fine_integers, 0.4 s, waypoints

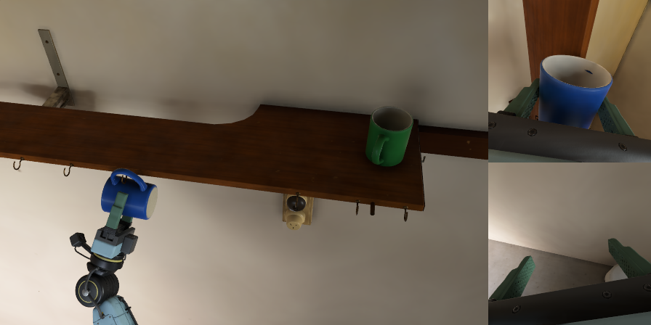R 444 -249 1263, 69 30 -66, 41 -91 1, 110. L 481 679 1679, 67 -22 71, -74 -9 67, 78. Camera -138 274 2421, 71 17 -69, 21 -98 -4
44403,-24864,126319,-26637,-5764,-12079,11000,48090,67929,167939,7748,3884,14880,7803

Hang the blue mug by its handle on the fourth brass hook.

44385,-24894,126324,-26632,-5764,-12079,11000,49170,67795,167734,7723,3890,14886,6822
